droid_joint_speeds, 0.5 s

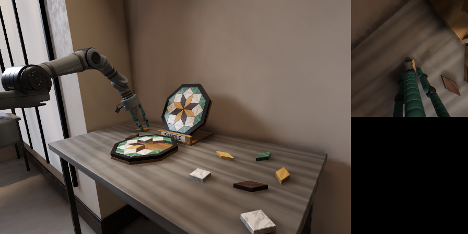R joints 11 -33 66 62 -36 48 22, 757 106 25, 32 -15 -93, 4 -98 18, 41. Torso joints 769. Base. Camera 76 -834 317, 70 68 -21, 69 -72 -6

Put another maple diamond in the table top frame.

[0.17, -0.25, -0.15, 0.35, -0.07, -0.19, 0.28, 0.70, 0.000, 0.000, 0.000, 0.000]
